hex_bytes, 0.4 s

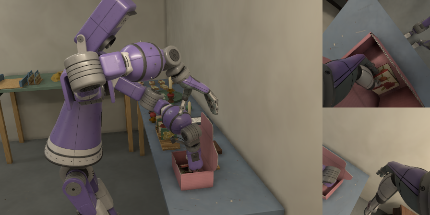R 114 396 1059, 0 100 0, 99 0 16, 96, tips 15 -12 123, 21 106 124, 4 106 125, -13 107 122. L 116 766 1328, -1 62 78, -23 -77 60, 5, tips 14 -38 124, 24 -58 125, 6 -59 126, -10 -43 56. Base. Camera 1624, -1 34 94, 100 3 0

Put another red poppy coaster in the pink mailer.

80080080080080080000080080080080080080080080080080080080083474381BB01801801DD57FD86980B8047A68078027AD80580080780D800800800
